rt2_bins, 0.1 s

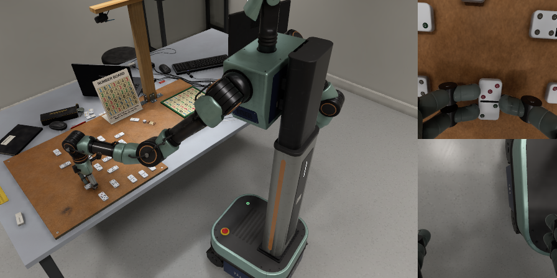R 3 -309 447, 0 0 -100, 9 100 0, 126, tips 0 -75 146, 12 74 147, -12 74 147. L 541 546 762, 0 0 -100, -99 17 0, 18, tips 0 20 130, 12 -15 130, -12 -15 130. Base. Camera -451 992 1793, 47 -60 -64, -80 -60 -3

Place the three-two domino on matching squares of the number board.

0 128 128 128 128 128 128 0 128 128 128 128 128 128 128 128 128 130 121 133 127 129 139 250 128 128 128 128 128 128 128 128 128 128 128 128
